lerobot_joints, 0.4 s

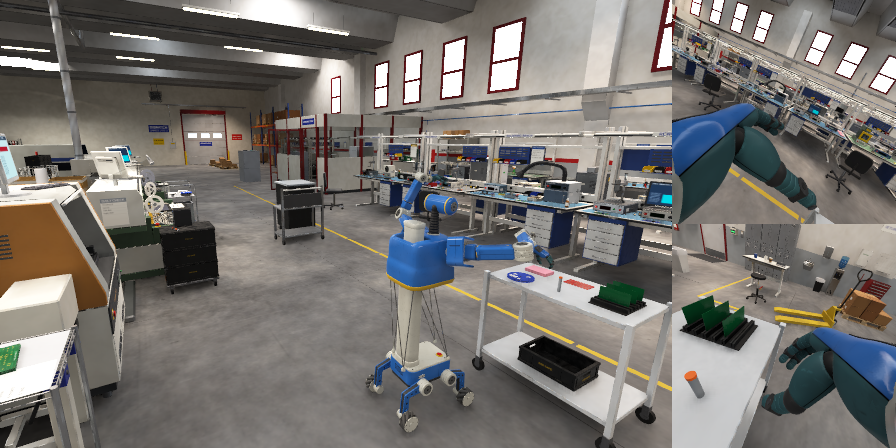R joints 77 83 -67 108 58 -102 140, 595 -417 1041, 44 -4 -90, -8 -100 0, 55, tips 15 12 124, 21 82 125, 4 82 125. L joints 71 89 0 87 80 -79 83, 532 411 1476, 69 -63 -35, -70 -70 -14, 96, tips 15 12 123, 21 -106 124, 4 -106 125. Torso joints 545. Base. Camera -1497 -1686 1805, 44 87 -23, 89 -45 -1
{"right_j1.pos": 76.9, "right_j2.pos": 83.5, "right_j3.pos": -66.6, "right_j4.pos": 108.0, "right_j5.pos": 58.2, "right_j6.pos": -101.9, "right_j7.pos": 140.3, "right_grip.pos": 57, "right_thumb_x.pos": 14.9, "right_thumb_y.pos": 11.7, "right_thumb_z.pos": 124.2, "right_index_x.pos": 21.4, "right_index_y.pos": 81.9, "right_index_z.pos": 125.4, "right_middle_x.pos": 3.6, "right_middle_y.pos": 81.5, "right_middle_z.pos": 124.9, "left_j1.pos": 70.5, "left_j2.pos": 88.9, "left_j3.pos": -0.2, "left_j4.pos": 87.3, "left_j5.pos": 80.2, "left_j6.pos": -79.0, "left_j7.pos": 82.8, "left_grip.pos": 100, "left_thumb_x.pos": 15.2, "left_thumb_y.pos": 11.9, "left_thumb_z.pos": 123.1, "left_index_x.pos": 21.2, "left_index_y.pos": -105.6, "left_index_z.pos": 124.2, "left_middle_x.pos": 4.1, "left_middle_y.pos": -106.2, "left_middle_z.pos": 125.3, "t1.pos": 544.7, "forward.pos": 0.0, "left.pos": 0.0, "turn_left.pos": 0.0}

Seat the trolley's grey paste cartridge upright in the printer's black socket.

{"right_j1.pos": 76.8, "right_j2.pos": 83.9, "right_j3.pos": -66.5, "right_j4.pos": 108.5, "right_j5.pos": 58.3, "right_j6.pos": -101.9, "right_j7.pos": 140.5, "right_grip.pos": 58, "right_thumb_x.pos": 15.0, "right_thumb_y.pos": 11.5, "right_thumb_z.pos": 124.2, "right_index_x.pos": 21.4, "right_index_y.pos": 82.1, "right_index_z.pos": 125.4, "right_middle_x.pos": 3.7, "right_middle_y.pos": 81.6, "right_middle_z.pos": 124.9, "left_j1.pos": 70.4, "left_j2.pos": 89.1, "left_j3.pos": 0.0, "left_j4.pos": 87.5, "left_j5.pos": 80.3, "left_j6.pos": -79.1, "left_j7.pos": 83.0, "left_grip.pos": 100, "left_thumb_x.pos": 15.1, "left_thumb_y.pos": 11.9, "left_thumb_z.pos": 123.1, "left_index_x.pos": 21.2, "left_index_y.pos": -105.6, "left_index_z.pos": 124.3, "left_middle_x.pos": 4.1, "left_middle_y.pos": -106.1, "left_middle_z.pos": 125.3, "t1.pos": 544.7, "forward.pos": 26.2, "left.pos": -2.5, "turn_left.pos": 3.1}
